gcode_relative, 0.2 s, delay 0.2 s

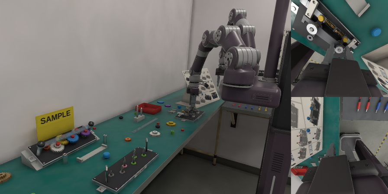R 238 -452 177, 0 0 -100, -98 -18 0, 31. L 359 -176 68, 0 -1 -100, 51 -86 1, 35. Base. Camera -48 1174 450, 48 -84 -24, -86 -51 4

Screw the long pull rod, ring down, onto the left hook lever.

T2 G91 G1 X0.1 Y0.4 Z0.0 A0.1 B0.1 C25.4 S34.8
